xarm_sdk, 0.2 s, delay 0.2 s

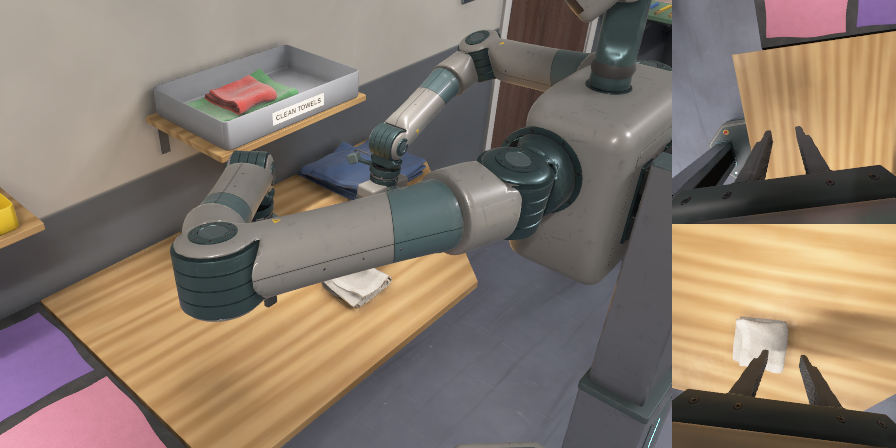R 509 -2 93, 0 12 -99, 0 -99 -12, 57. L 459 397 213, 0 0 -100, 100 0 0, 43. Base. Camera -295 1004 1015, 56 -61 -56, -73 -68 0
right.set_servo_cartesian([509.5, -2.2, 93.2, -172.8, -0.3, 0.0])
right.set_gripper_position(378)
left.set_servo_cartesian([458.8, 397.2, 213.1, 179.9, 0.1, 89.9])
left.set_gripper_position(283)
base.move(0.0, 0.0, 0.0)

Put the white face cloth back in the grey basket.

right.set_servo_cartesian([509.7, 9.8, 66.1, -172.9, -0.2, 0.0])
left.set_servo_cartesian([458.8, 397.0, 213.0, 180.0, 0.0, 89.8])
base.move(0.1, 0.0, 0.0)
